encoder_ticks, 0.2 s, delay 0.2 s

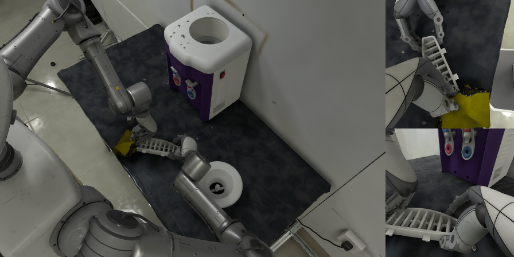R joints 33 48 -77 116 14 -31 86, 480 -26 29, -21 54 -82, 93 36 0, 39, tips 14 21 134, 25 79 136, 7 76 135, -11 72 131. L joints 87 42 -119 123 73 -41 49, 405 106 53, -49 37 -79, -41 70 59, 3, tips 16 -34 136, 26 -53 135, 4 -52 136, -11 -51 131. Torso joints 751. Base. Camera 100 -424 1088, 41 32 -85, 64 -77 1
2423,2591,1174,3364,2213,1690,3029,39,14,21,134,25,79,136,7,76,135,-11,72,131,3036,2522,694,3453,2879,1577,2605,3,16,-34,136,26,-53,135,4,-52,136,-11,-51,131,751,0,0,2048

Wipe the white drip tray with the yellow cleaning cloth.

2426,2594,1173,3363,2216,1692,3028,25,11,40,130,24,67,133,8,72,135,-11,69,131,3030,2531,690,3458,2871,1577,2605,0,21,-76,116,19,-33,125,6,-41,129,-11,-51,132,751,0,0,2048
